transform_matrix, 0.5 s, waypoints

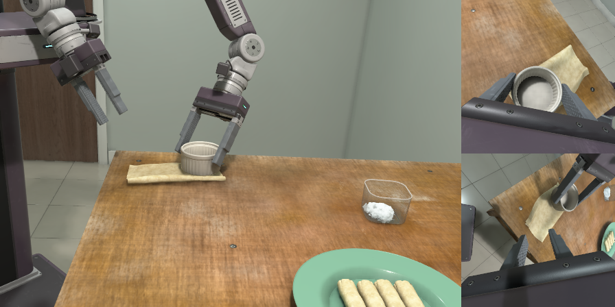R 324 110 124, 50 24 -83, 75 35 56, 44. L 470 229 48, 8 -61 -79, -99 -12 0, 89. Camera 1138 -479 442, -59 72 -37, 75 65 7
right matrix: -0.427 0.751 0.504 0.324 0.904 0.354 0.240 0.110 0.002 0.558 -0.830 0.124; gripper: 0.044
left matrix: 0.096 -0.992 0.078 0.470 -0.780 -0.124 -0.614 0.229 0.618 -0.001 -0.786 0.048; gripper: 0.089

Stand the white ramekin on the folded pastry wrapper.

right matrix: -0.425 0.751 0.505 0.324 0.905 0.353 0.238 0.110 0.001 0.558 -0.830 0.124
left matrix: 0.098 -0.992 0.079 0.469 -0.781 -0.126 -0.611 0.231 0.617 -0.002 -0.787 0.039; gripper: 0.080
